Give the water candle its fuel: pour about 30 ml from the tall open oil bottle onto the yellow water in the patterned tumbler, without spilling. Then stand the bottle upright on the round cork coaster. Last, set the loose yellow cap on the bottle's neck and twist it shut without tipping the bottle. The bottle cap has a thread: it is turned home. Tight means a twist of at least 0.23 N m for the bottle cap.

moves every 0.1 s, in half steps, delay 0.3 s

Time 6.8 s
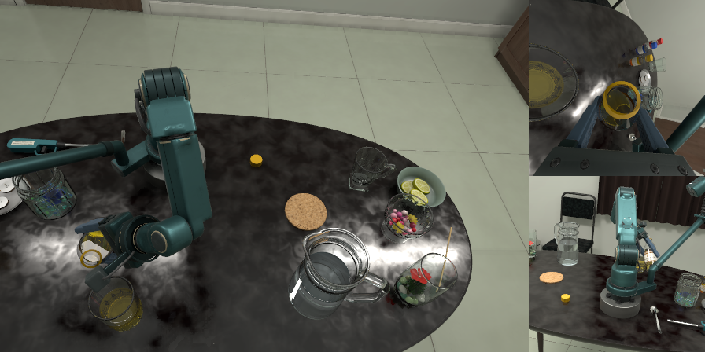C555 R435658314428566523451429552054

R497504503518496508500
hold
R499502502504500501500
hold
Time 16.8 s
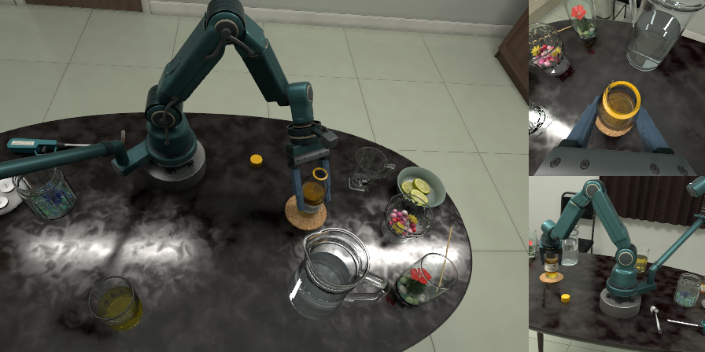C555 R543669348525580445409500459054

R487488496500502500500
R468474488499504502500
R441466475499514504500
R413466464499522508500
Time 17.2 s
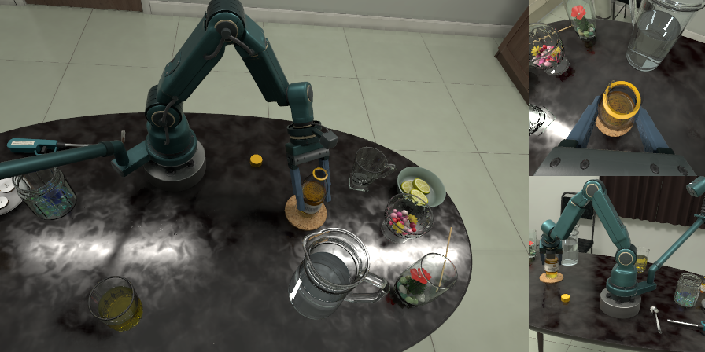C555 R542669348525580445409500459054

R390472456500532515500
R377476452500536521500
R374480454501540523500
R374484455502540526500
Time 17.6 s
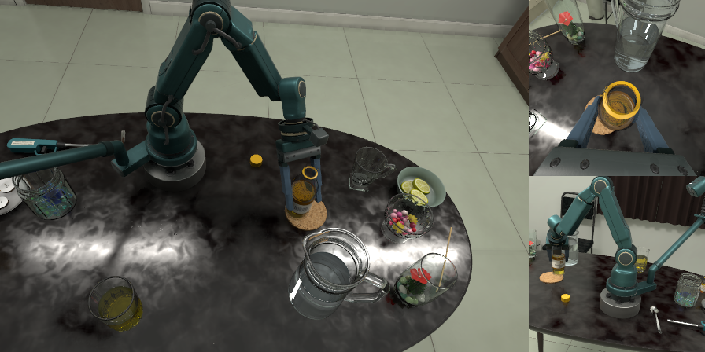C555 R534664344520580444406499465054

R377488457502540526500
R381490460504540527500
R384490461506540527500
R386490464509540526500
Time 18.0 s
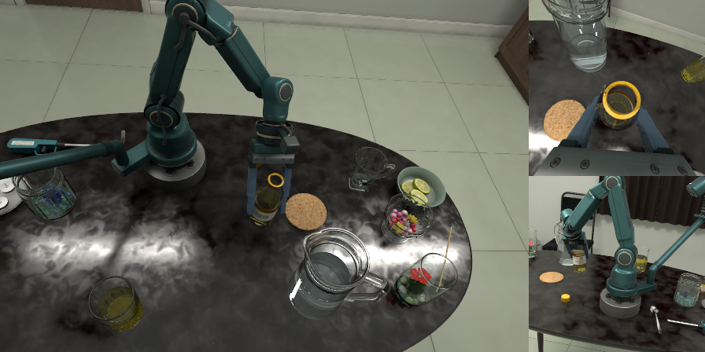C555 R512661336497582442402487487054

R388492464510540526500
R389492467512538527500
R392494470512538527500
R394494470515536526500
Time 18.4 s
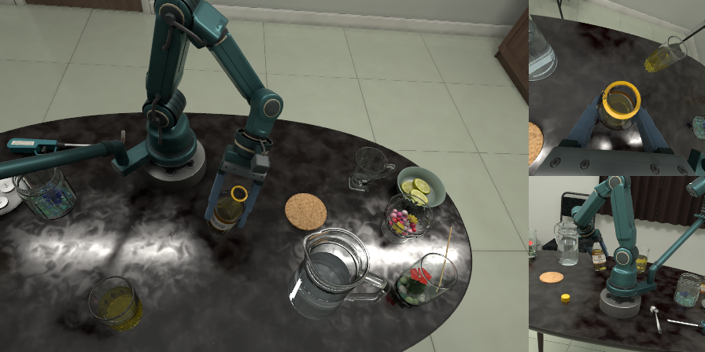C555 R492659329471581450405472510054

R398496472517536524500
R400496472519536525500
R401496475519534525500
R405496476522534524500
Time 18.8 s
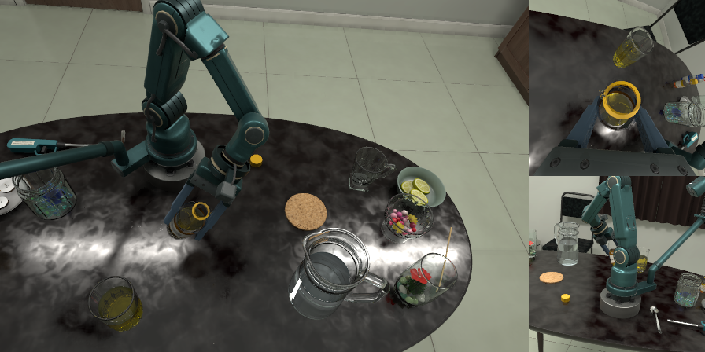C555 R472658323448579466415456528054

R409498477524532522500
R412500478526532523500
R418502480528528524500
R425502485531526522500
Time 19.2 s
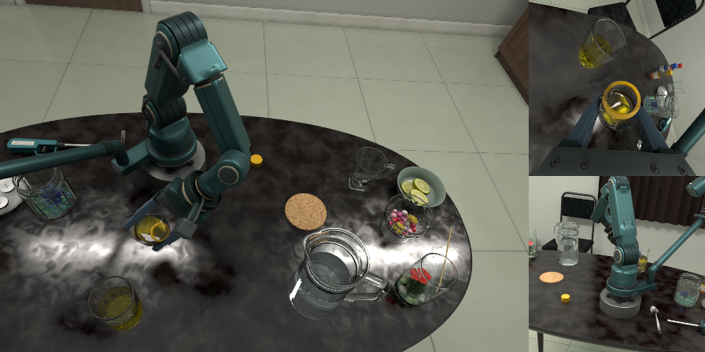C555 R455658318433573488429441538054

R439504489529522520500
R452506493528516517500
R470506497523510514500
R483504501518504510500
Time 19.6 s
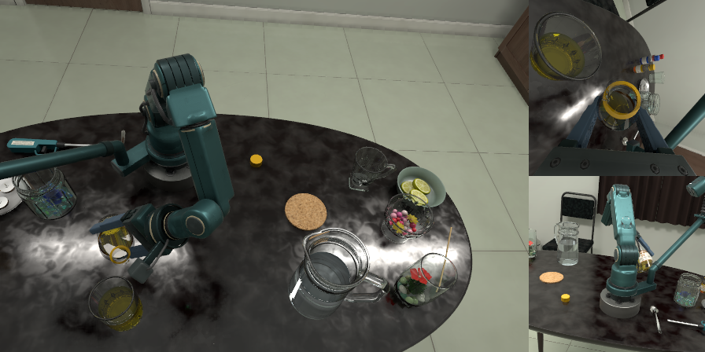C555 R440658315424563513445426538054

R491502501511502506500
hold
hold
hold
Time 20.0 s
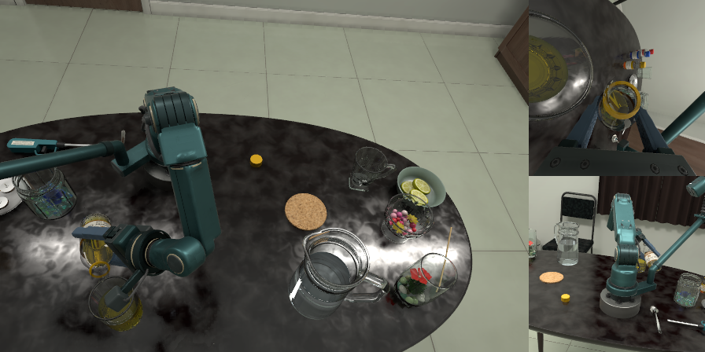C555 R434659314420553529455416531054

R502496501505500504500
R501494503513500506500
R499490502518500510500
R499488502522500511500
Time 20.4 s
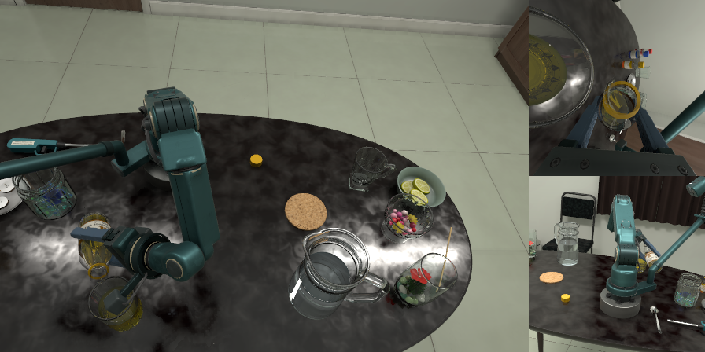C555 R433659314420552530456415529054

R499486502524500512500
R499486502525500512500
R499484502524500512500
R499482502522500511500
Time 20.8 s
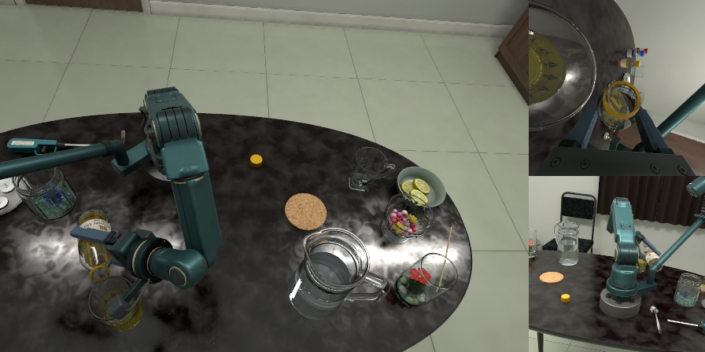C555 R433658315417545534460411521054

R499482502520500511500
R499482502518500510500
R499484502514500509500
R499486502513500506500
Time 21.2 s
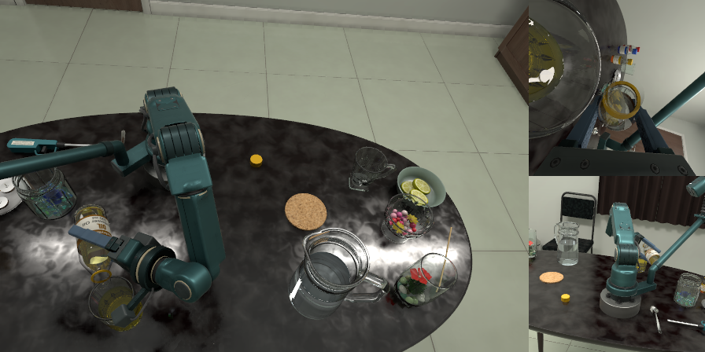C555 R433655315415533540467406508054

R498488499511500506500
R498490499509500505500
hold
hold
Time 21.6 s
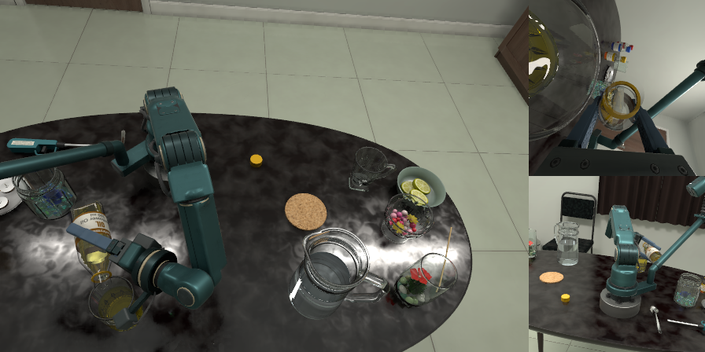C555 R433652315413525543472404498054

R500504500497500497500
R502510501491500495500
R503520499482500490500
R503526499473500487500
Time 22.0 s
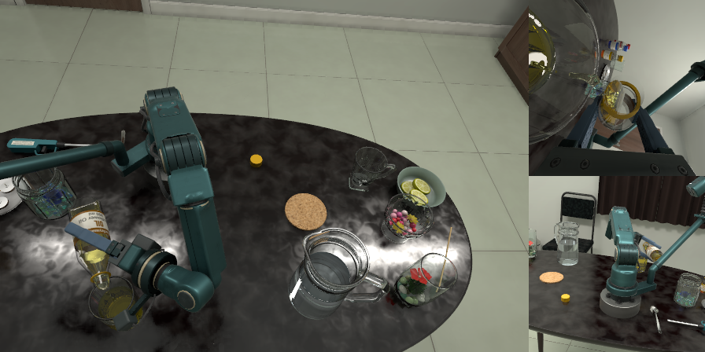C555 R433651315413521544474404495054

R501528498468500483500
R501526498464500482500
R501520496466500483500
R504516495469500484500
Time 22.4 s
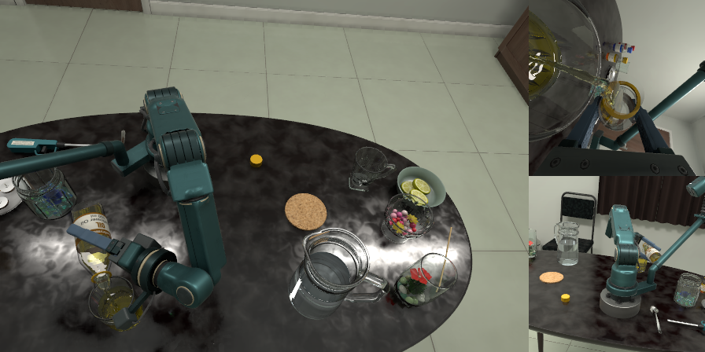C555 R433654315414529541469405504054

R503510497478500489500
R503506499486500491500
hold
hold
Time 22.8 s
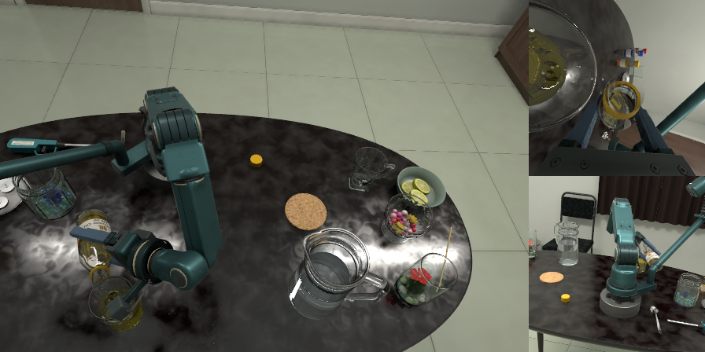C555 R433658315418546533459412523054

hold
hold
hold
hold
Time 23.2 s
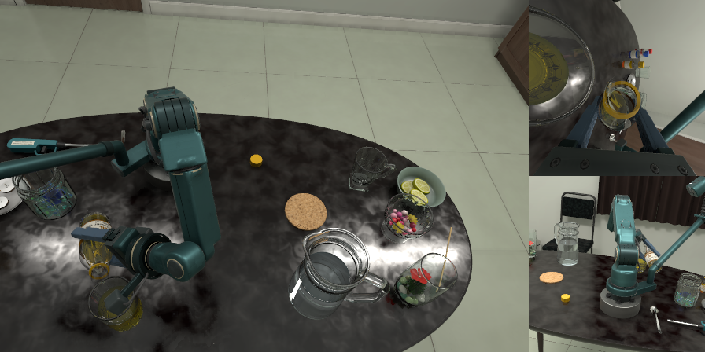C555 R434659314420552530456415529054

hold
hold
R505496497490498497500
R515494499482494492500
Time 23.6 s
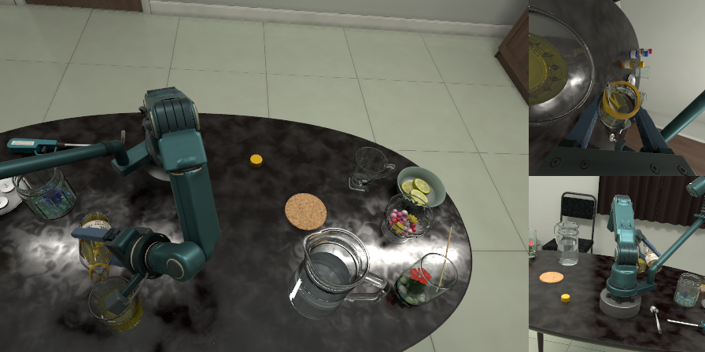C555 R434659314420552530456415529054

R532492500473488485500
R547492504470484482500
R562494509471480480500
R571496514473476481500
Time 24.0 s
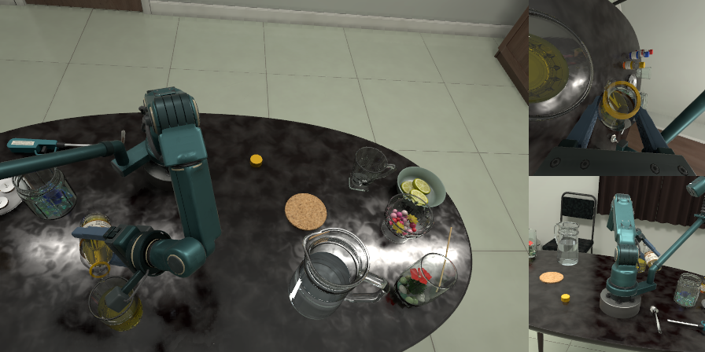C555 R434659314420554526454417532054

R578498519473472481500
R582500520475470479500
R586500521478470478500
R589502522480470477500
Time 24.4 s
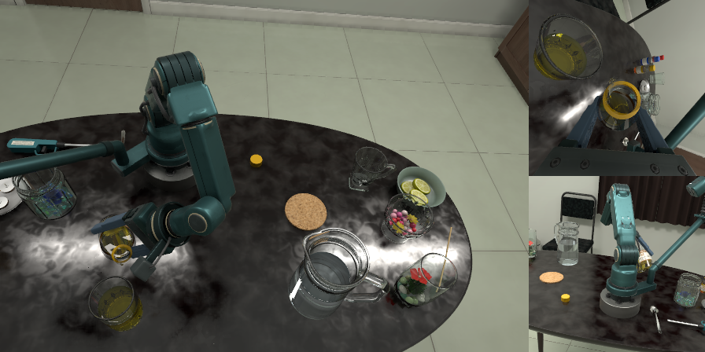C555 R444658315425566506441430540054

R593502525480468477500
R595504526482466477500
R598504527484466478500
R600504530486466477500
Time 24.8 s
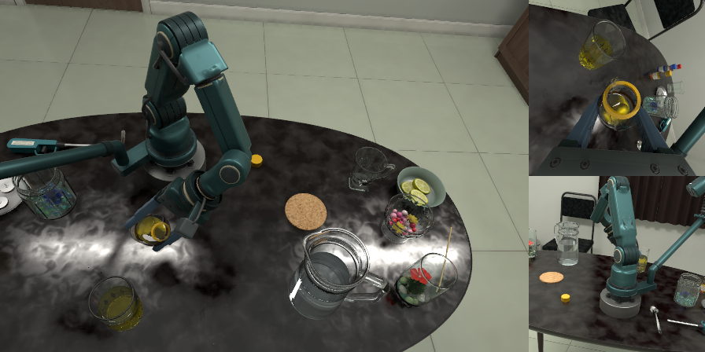C555 R459658319435574482426444537054

R602504530487466475500
R603506531489464475500
R607506532491464476500
R611506535491462476500
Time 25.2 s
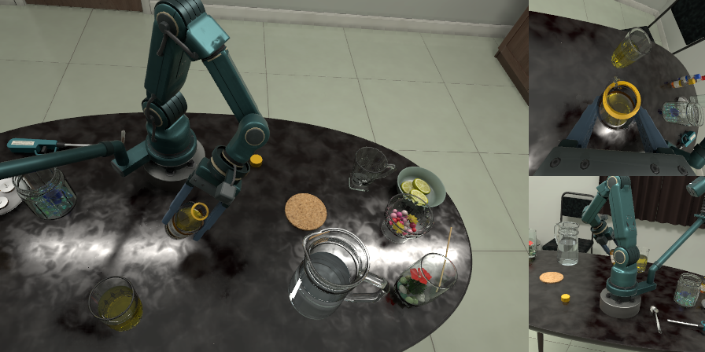C555 R476658324452579461412459525054

R612508538493462475500
R614510538495462475500
R615512541497462476500
R619512542497462476500
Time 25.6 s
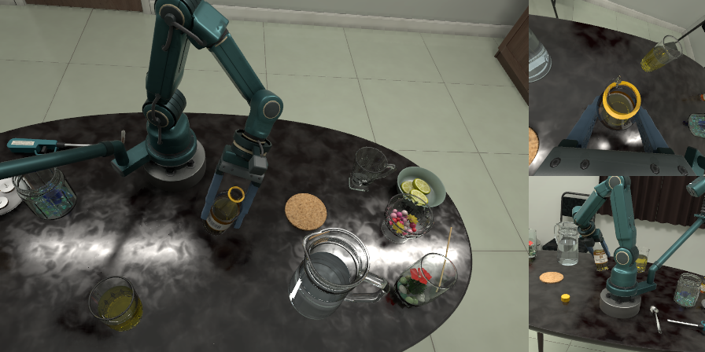C555 R495659330474581447404473507054

R620514545498462479500
R620518545498462479500
R616522545502466482500
R606526542502470486500
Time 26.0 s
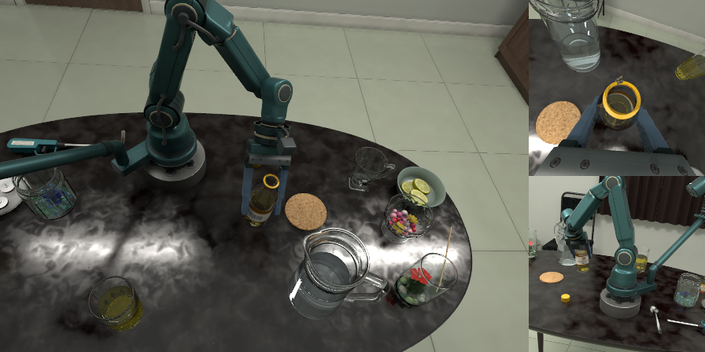C555 R515661337499581442402488485054

R584526533501478492500
R558526523499486496500
R534522513
R517516505
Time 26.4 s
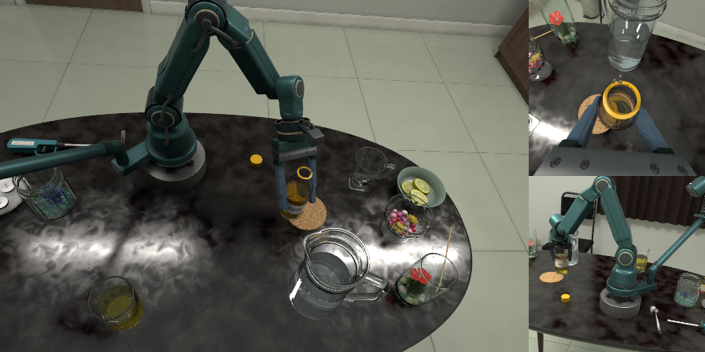C555 R535665345519580444406498465054

hold
hold
hold
R501502498500500500526
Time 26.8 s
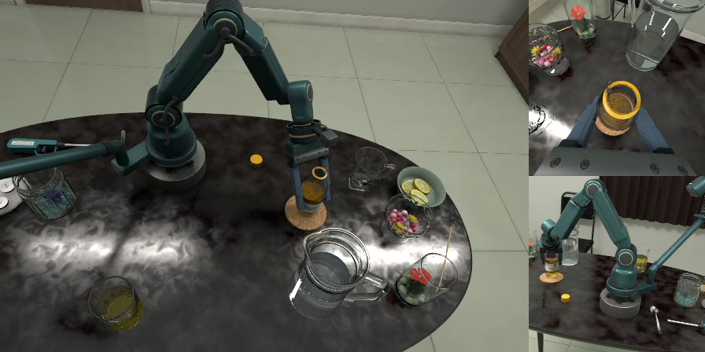C555 R542669348524580445409500460054

hold
hold
R500500500
R499496502
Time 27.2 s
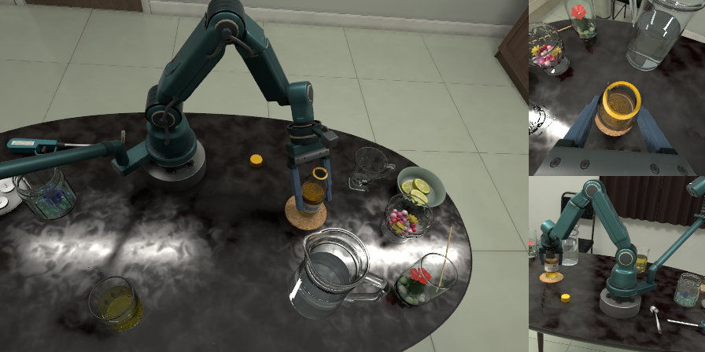C555 R543669348524580445409500459075

R494482513
R490464524
R483440541
R482418549499504497500
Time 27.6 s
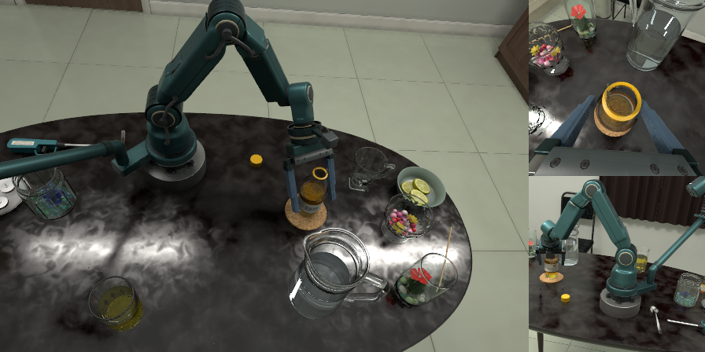C555 R543669348524580445409500459080

R495396536500516487500
R507384519501534477500
R495396517514558477500
R467426530529578482496
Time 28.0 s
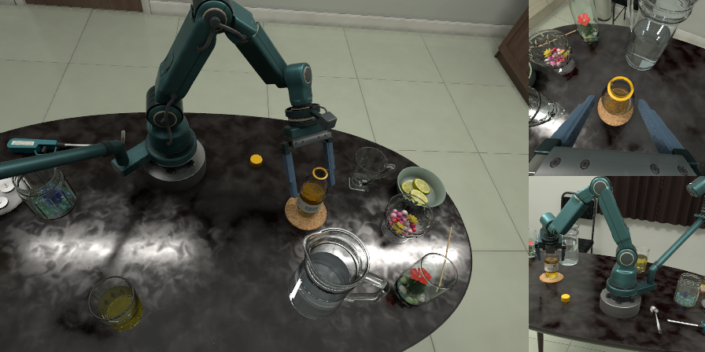C555 R540660354525579445408501460080

R445486548542594488500
R435542559547602492492
R433582565543608497500
R434596567536612499492
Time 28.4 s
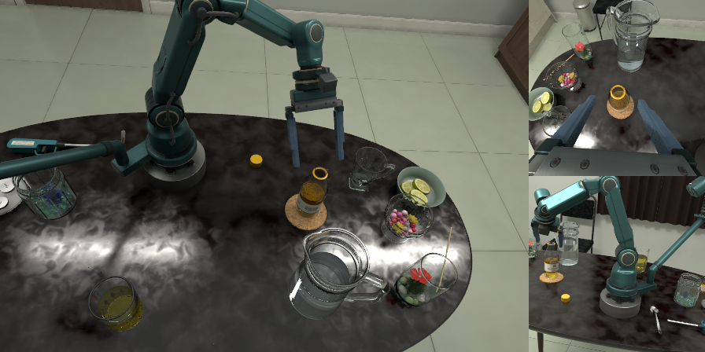C555 R539642358518581444402514489076

R436598568527614502500
R438594568522614505495
R444580562514604509500
R455566557510592509500
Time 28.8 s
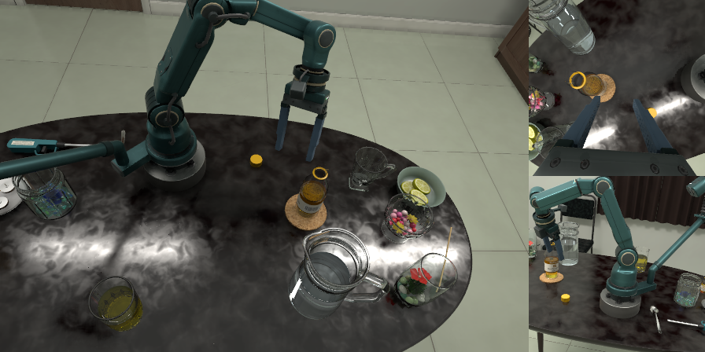C555 R527653369491593465417512554060

R468548548505574510500
R476536541503558509500
R485522529502540507500
R492514518501524504500
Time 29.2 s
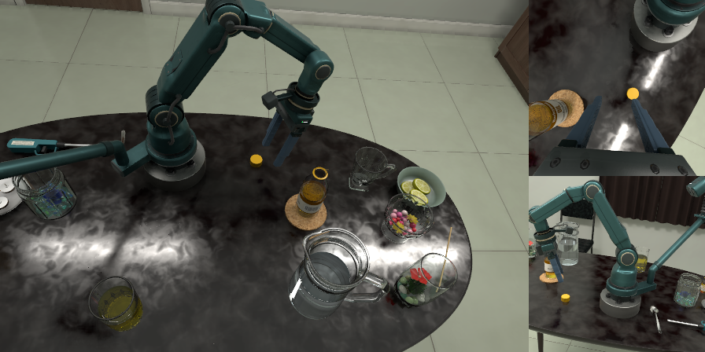C555 R517668380471595487466502594055

R497506510499512502500
R499504504
hold
hold
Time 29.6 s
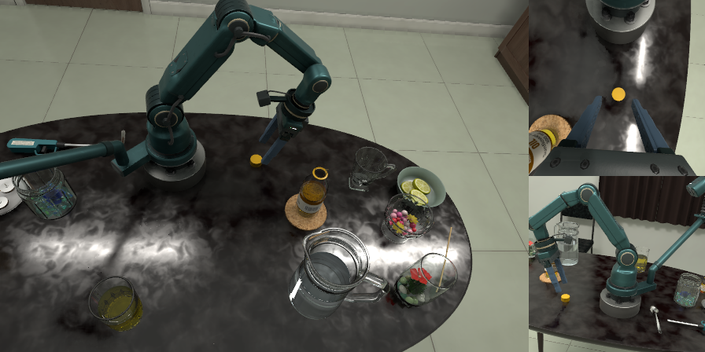C555 R514673386464593498494500600055

hold
R496512499500500500496
R490524499500500500493
R485536500
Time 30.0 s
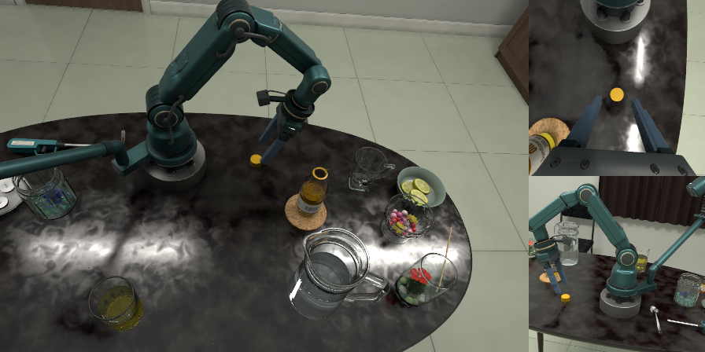C555 R514673386464593498496501600055

R485540500501500498496
R485538500
R488532498500500500497
R492522499
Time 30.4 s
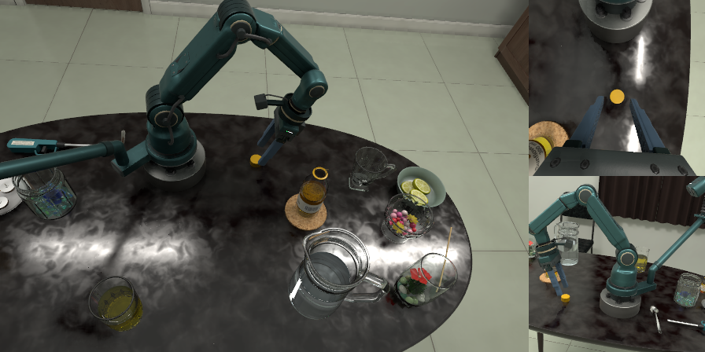C555 R512677386464593498496501600048

R494514500
hold
R500504500
hold
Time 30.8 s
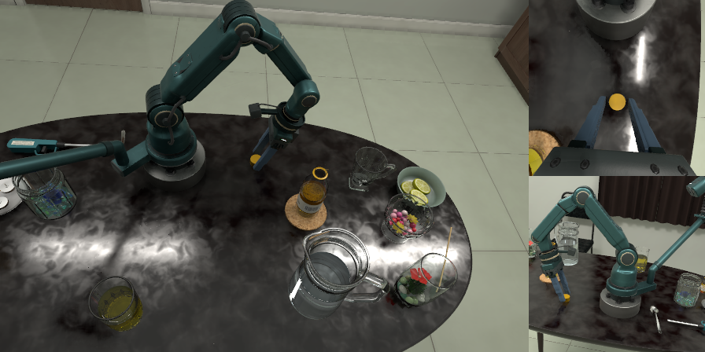C555 R510683386464593498496500600041

R500500500500500500460
hold
hold
R500500500
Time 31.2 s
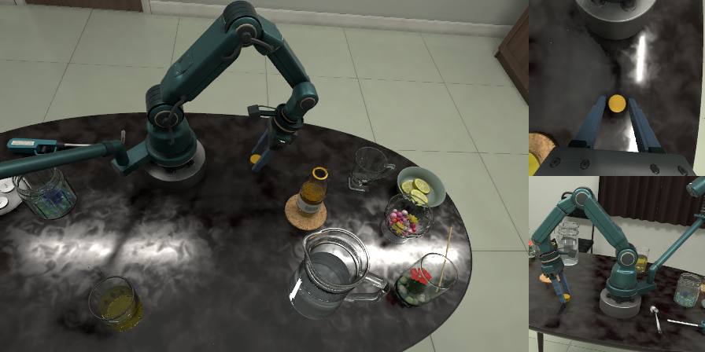C555 R510684386464593498496500600041

hold
hold
hold
hold
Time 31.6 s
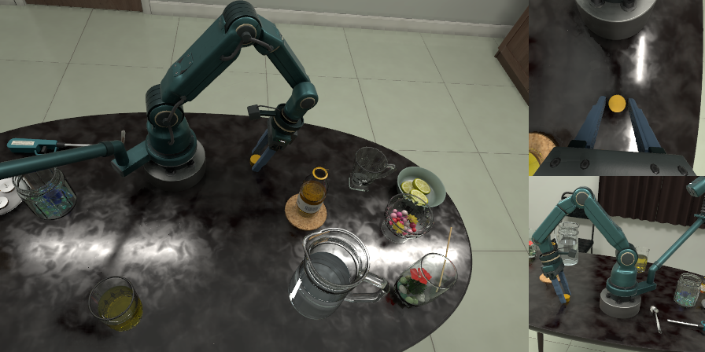C555 R510683386464593498496500600041

hold
hold
R508482501503496499500
R515462500505490497500
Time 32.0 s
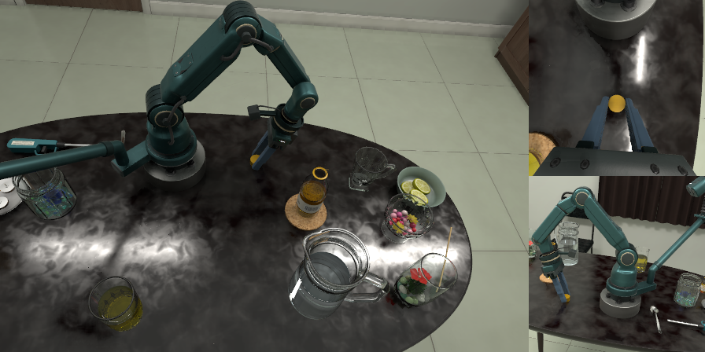C555 R510683386464593498496500600029

R526434498508480494500
R533416494511468491500
R543400484514452488500
R547394477518436485500
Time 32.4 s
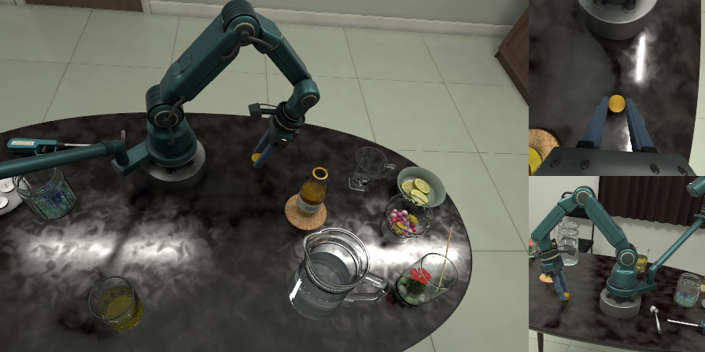C555 R511681386465594499494499600029

R549392465519420481500
R549398457518406476500
R547408450512398475500
R544420447508394475500
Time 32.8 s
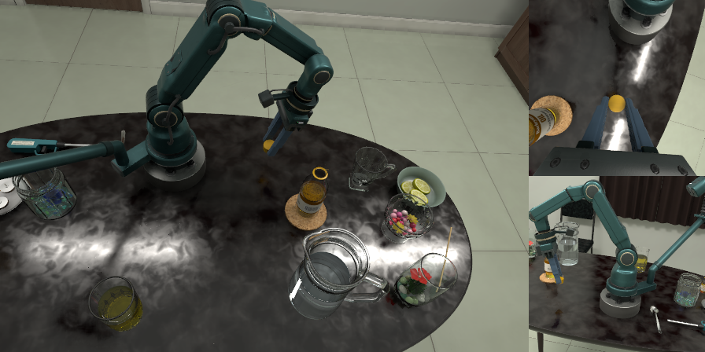C555 R518664384472596498468492594029

R543434444501394477500
R541446444497394478500
R540456441490394480500
R540462441485394482500
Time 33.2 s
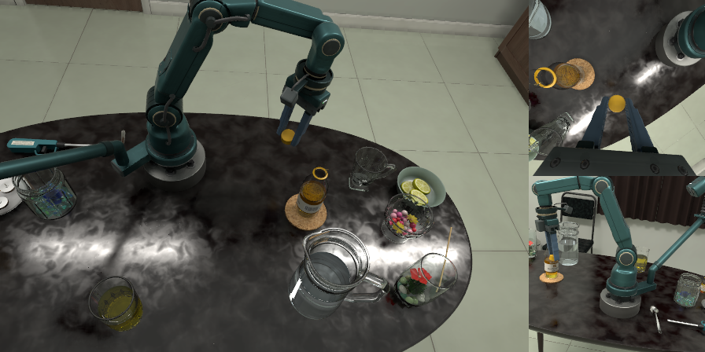C555 R526648376489599495420494559029

R538472439478392484500
R537480438473394487500
R533492443471402491500
R528500450471414493500
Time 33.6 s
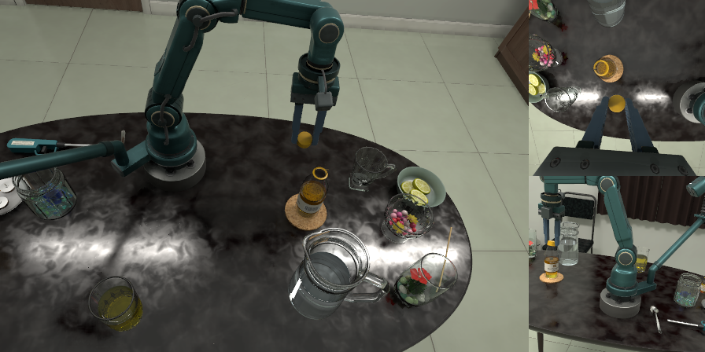C555 R533639366506599489400506499029

R520508462474430496500
R513512473480446498500
R508510482485462500500
R506508489490476499500
